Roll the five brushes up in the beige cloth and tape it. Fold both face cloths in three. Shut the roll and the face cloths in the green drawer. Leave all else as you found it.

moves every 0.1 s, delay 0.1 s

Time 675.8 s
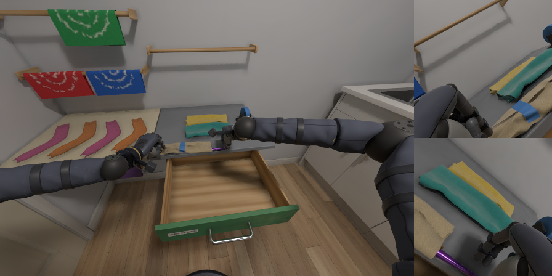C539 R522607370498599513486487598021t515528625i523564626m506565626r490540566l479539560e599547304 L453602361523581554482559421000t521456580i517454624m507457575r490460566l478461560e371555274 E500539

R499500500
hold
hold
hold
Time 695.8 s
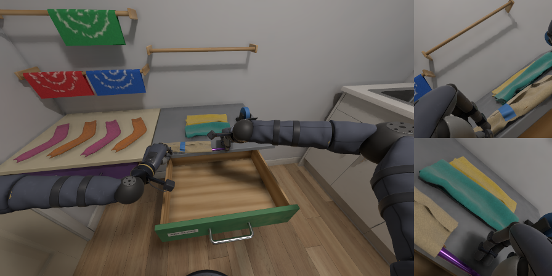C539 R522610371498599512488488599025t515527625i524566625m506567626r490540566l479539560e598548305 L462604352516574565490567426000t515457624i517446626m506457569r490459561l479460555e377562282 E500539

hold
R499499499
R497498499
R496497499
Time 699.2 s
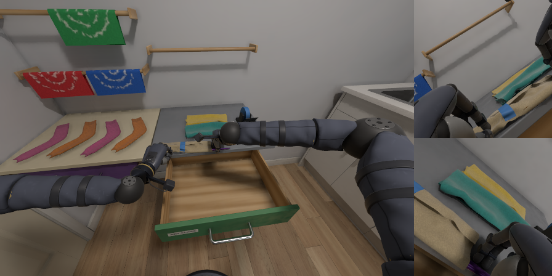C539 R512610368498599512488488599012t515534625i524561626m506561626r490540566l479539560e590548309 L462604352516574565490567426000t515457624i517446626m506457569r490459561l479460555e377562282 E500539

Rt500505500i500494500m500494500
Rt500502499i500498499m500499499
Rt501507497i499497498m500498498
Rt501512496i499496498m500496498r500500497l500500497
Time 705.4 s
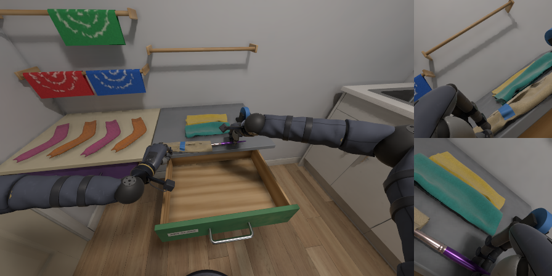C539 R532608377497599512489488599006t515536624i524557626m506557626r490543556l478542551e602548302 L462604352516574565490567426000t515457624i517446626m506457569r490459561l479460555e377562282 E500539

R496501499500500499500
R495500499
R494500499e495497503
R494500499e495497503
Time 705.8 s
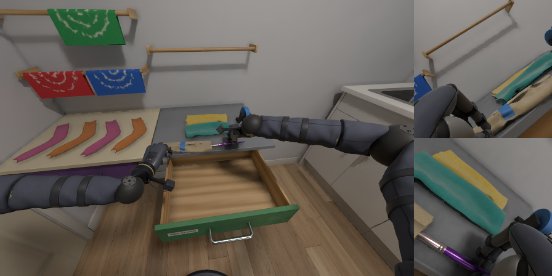C539 R530608376498599512489488599006t515536624i524557626m506557626r490543556l478542551e601547303 L462604352516574565490567426000t515457624i517446626m506457569r490459561l479460555e377562282 E500539

R494499499e495499503
R494500499e495500503
R494500499
R493499499
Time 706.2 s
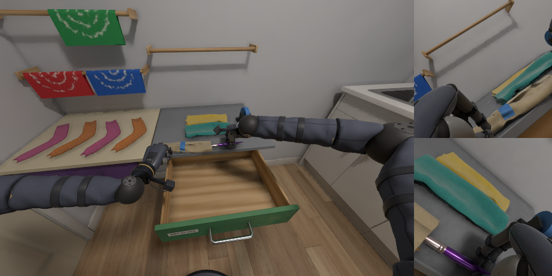C539 R528608376499599512489488599006t515536624i524557626m506557626r490543556l478542551e599547304 L462604352516574565490567426000t515457624i517446626m506457569r490459561l479460555e377562282 E500539

R493499499
R494500499
R494500499t503512496i498493497
R494500499
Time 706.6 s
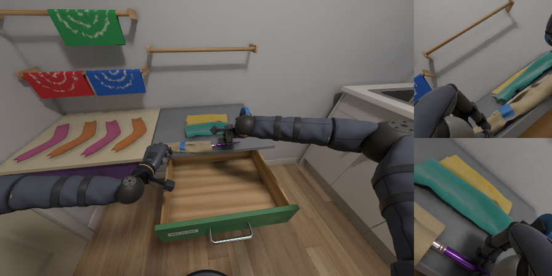C539 R525608376499599512489488599006t515536624i524557626m506557626r490543556l478542551e597547306 L462604352516574565490567426000t515457624i517446626m506457569r490459561l479460555e377562282 E500539

R494500499
R494500499
R494500499
R496500499
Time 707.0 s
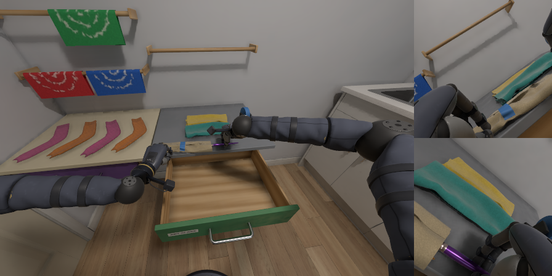C539 R522608375498599512489488599006t515536624i524557625m506557625r490543556l478542551e595548307 L462604352516574565490567426000t515457624i517446626m506457569r490459561l479460555e377562282 E500539

R498500500
R499499500
hold
hold
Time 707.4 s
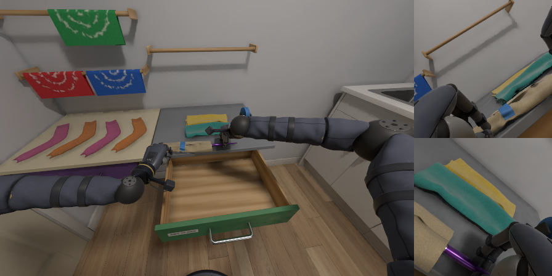C539 R521608375499599512489488599006t515536624i524557625m506557625r490543556l478542551e595548307 L462604352516574565490567426000t515457624i517446626m506457569r490459561l479460555e377562282 E500539

R498500500500501500500
R496500499500502500500
R495500499500502500500
R495500499500502500500
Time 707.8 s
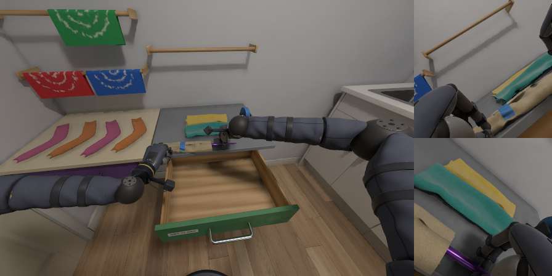C539 R520608375499599512491488599006t515536624i524557625m506557625r490543556l478542551e593548308 L462604352516574565490567426000t515457624i517446626m506457569r490459561l479460555e377562282 E500539

R495500499500502500500
R494500499
R493500499500501500500
R493500499
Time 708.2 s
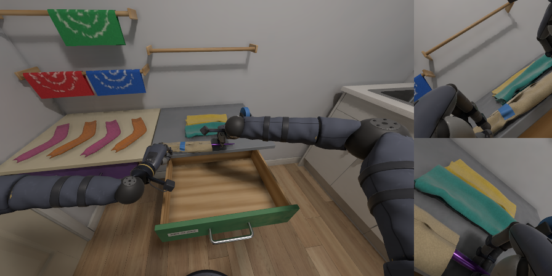C539 R517608375499599512493488599006t515536624i524557625m506557625r490543556l478542551e591548309 L462604352516574565490567426000t515457624i517446626m506457569r490459561l479460555e377562282 E500539

R494500499t501512496
R494499499
R493499499e495498502 Lt500496499
R493500499e492497503
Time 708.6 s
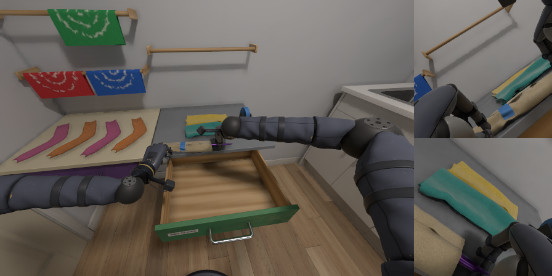C539 R514608374499599512494488599006t515536624i524557625m506557625r490543556l478542551e589548310 L462604352516574565490567426000t515458624i517446626m506457569r490459561l479460555e377562282 E500539

R493500499
R493500499
R493500499
R494500499
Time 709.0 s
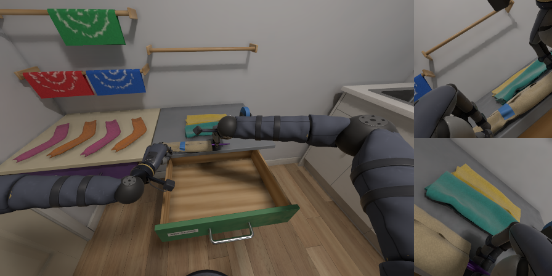C539 R511608374499599512494488599006t515536624i524557625m506557626r490543556l478542551e586547311 L462604352516574565490567426000t515457624i517446626m506457569r490459561l479460555e377562282 E500539

R495500500
R495500500
hold
Lt500497499
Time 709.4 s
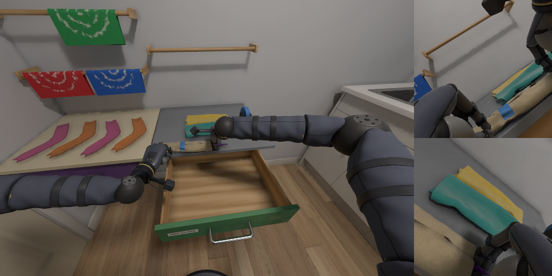C539 R509608374499599512494488599006t515536624i524557625m506557626r490543556l478542551e585547311 L462604352516574565490567426000t515457624i517446626m506457569r490459561l479460555e377562282 E500539

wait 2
Rt501511497i499495499m500496498r500500501l500500501
Rt501504498i499500499m500500498r500498503
Rt500497500i500504500m500505500r500497508l501498505
Rt500494500i500506500m500506500r500498505l501498507
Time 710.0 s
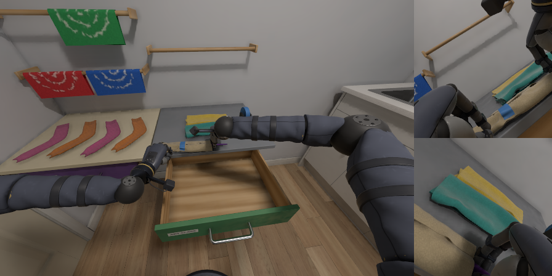C539 R509608374499599512494488599007t515536624i523558625m507558625r490542558l477541552e585547311 L462604352516574565490567426000t515457624i517446626m506457569r490459561l479460555e377562282 E500539

Rt500494500i500505500l501498506
Rr500500502l501499504
Rt500499500i500501500l501500502
Rr500500502
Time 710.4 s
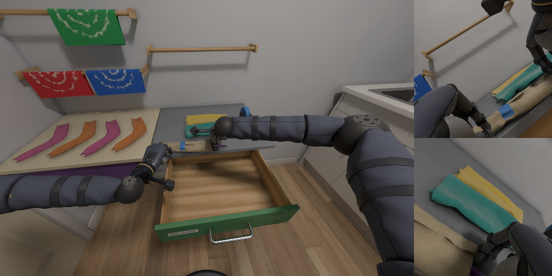C539 R509608374499599512494488599019t515530624i523564625m507563625r490540563l479539559e585547311 L462604352516574565490567426000t515457624i517446626m506457569r490459561l479460555e377562282 E500539

Rr500500502
hold
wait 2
R504500500
R508500500
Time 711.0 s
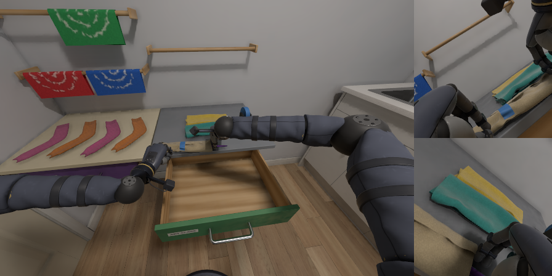C539 R510608374499599512494488599019t515530624i524564625m507564625r490540565l479539560e585547311 L462604352516574565490567426000t515457624i517446626m506457569r490459561l479460555e377562282 E500539

R511500501
R512500501
R512500501
R512500501
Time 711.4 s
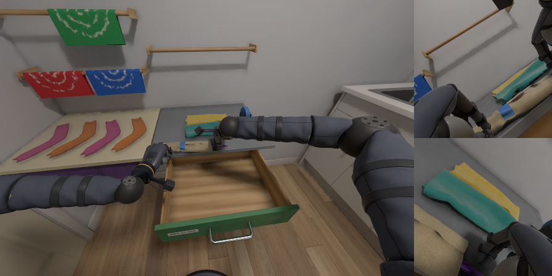C539 R515608374499599512494488599019t515530624i524564625m507564625r490540565l479539560e589548310 L462604352516574565490567426000t515457624i517446626m506457569r490459561l479460555e377562282 E500539

R511500501
R509500500e506497497
R505500500
hold
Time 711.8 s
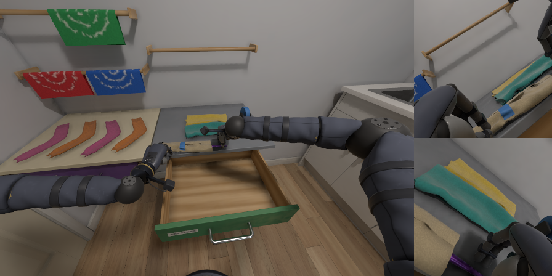C539 R518608375499599512494488599019t515530624i524564625m507564625r490540565l479539560e592547308 L462604352516574565490567426000t515457624i517446626m506457569r490459561l479460555e377562282 E500539

Li500502499
hold
R501501500
R501502500
R501503499498500501500
R501503499
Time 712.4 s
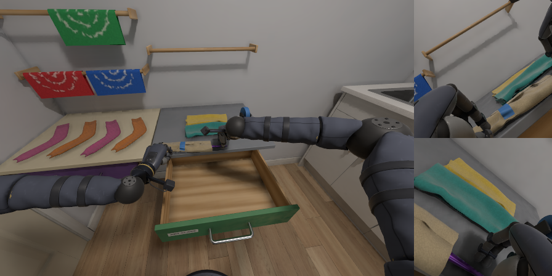C539 R519609374499599511494489599019t515530624i524564625m507564625r490540565l479539560e592548308 L462604352516574565490567426000t515457624i516445625m506457569r490459561l479460555e377562282 E500539

R502503499498500501500
hold
hold
hold
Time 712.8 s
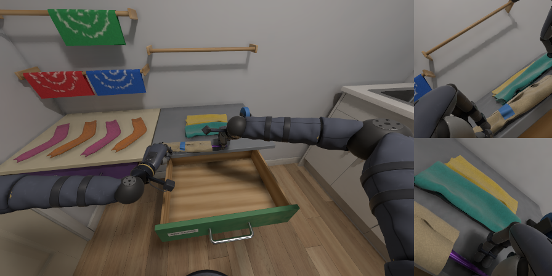C539 R519610374497600509494491599017t515532624i524564625m507564625r490540565l479539560e593548308 L462604352516574565490567426000t515457624i516445625m506457569r490459561l479460555e377562282 E500539

Rt500503500i500495500m500495500
hold
Rt500503500i500495500m500495500
Rt500503500i500495500m500494500 Li501503499
Rt499503500i500495500m500495500
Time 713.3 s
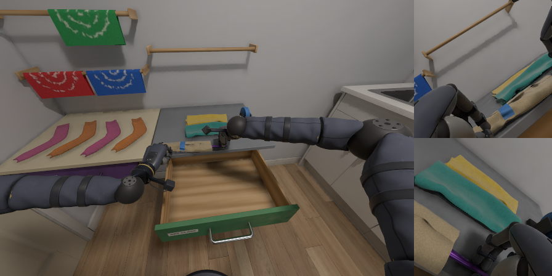C539 R519610374497600509494491599009t516534624i524558625m507558625r490540565l479539560e593548308 L462604352516574565490567426000t515457624i517445625m506457569r490459561l479460555e377562282 E500539

Rt499504500i500495500m500494500
Rt499504500i500494500m500495500
Rt500501500i500497500m500499500
Rt500504498i499498498m499498498l500500499
